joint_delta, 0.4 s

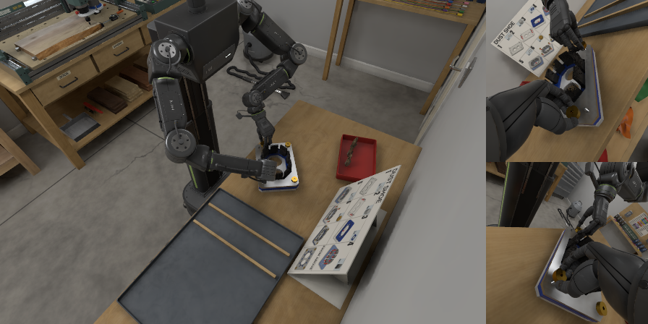R joints 53 41 -79 77 105 -71 -97, 447 -169 913, 0 1 -100, -52 86 0, 15, tips 14 23 104, 20 53 106, 5 48 105, -8 36 47, -19 35 43. L joints 47 27 -102 118 3 -79 86, 339 -7 909, 0 0 -100, -95 32 0, 15, tips 14 -25 104, 21 -54 106, 5 -51 105, -9 -36 47, -18 -35 43. Torso joints 884. Base. Camera 831 -751 1873, -41 48 -78, 80 59 -5

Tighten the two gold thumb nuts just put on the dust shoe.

R498493498488497501497485t501520494i498489497m500497499r500500500l500500500 L499500501493501507499485t502481493i498512497m500505497r500500500l500500500 B500500500
